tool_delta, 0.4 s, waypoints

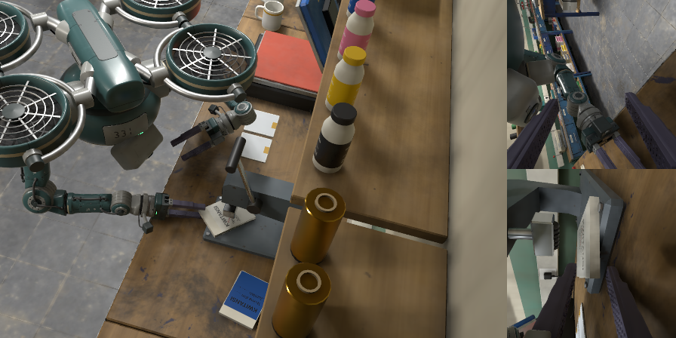R -18 1331 877, 98 19 7, -19 98 -1, 36. L -90 1254 1044, -83 37 -41, 34 93 17, 80. Camera 1366, 8 78 62, 99 -11 0

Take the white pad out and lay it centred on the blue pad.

R501483512500500500500 L500500500
